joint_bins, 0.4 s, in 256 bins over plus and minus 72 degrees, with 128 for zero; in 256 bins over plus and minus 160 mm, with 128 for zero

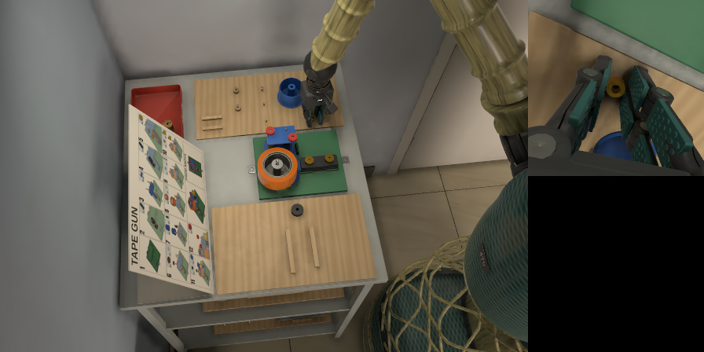R joints 144 23 -29 125 3 -13 40, 489 -531 18, 0 0 -100, 98 18 0, 21. Torso joints 662. Base. Camera 682 320 1286, -2 -46 -89, -100 7 -1

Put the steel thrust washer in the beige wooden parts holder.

129 128 128 128 128 127 128 69 128 128 128 128
